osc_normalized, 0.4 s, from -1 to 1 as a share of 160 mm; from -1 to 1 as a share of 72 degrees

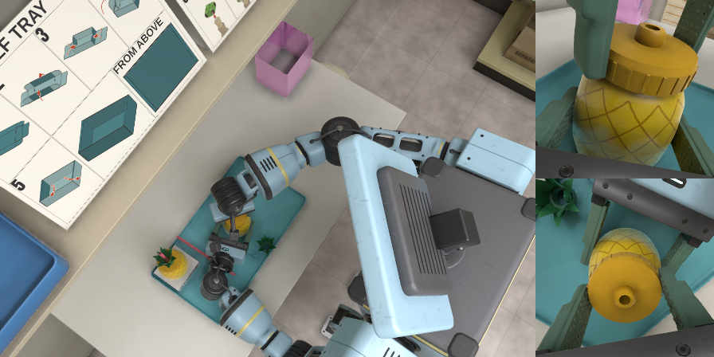R 507 97 118, 0 0 -100, 60 80 0, 63. L 509 94 54, 30 -92 -24, -95 -31 -1, 81. Base. Camera 210 336 1495, 19 -26 -94, -83 -56 -2

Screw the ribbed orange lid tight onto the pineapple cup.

[-0.002, 0.003, -0.002, 0.006, 0.000, -0.613, -0.03, 0.000, 0.000, 0.000, 0.000, 0.000, 0.000, -0.36, 0.000, 0.000, 0.000]
